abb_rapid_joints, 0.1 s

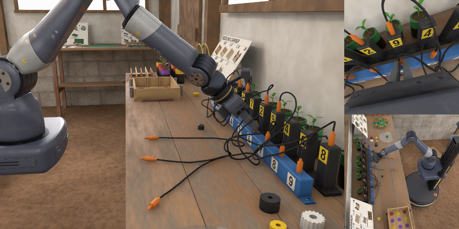R joints 9 52 75 37 11 -44, 730 -76 70, 70 1 -71, 2 -100 0, 11. Torso joints 484. Base. Camera 391 -924 373, 12 95 -30, 99 -12 0
MoveAbsJ [8.6,52.2,75.0,37.2,10.8,-43.7], vmax, fine, tool0;
g_MoveTo 10.7;
Set_torso [484.3];
Set_base [0.0,0.0,0.0];

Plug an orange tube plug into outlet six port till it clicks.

MoveAbsJ [8.6,51.8,75.0,36.2,11.1,-42.6], vmax, fine, tool0;
g_MoveTo 0.0;
Set_base [0.0,-0.1,0.0];
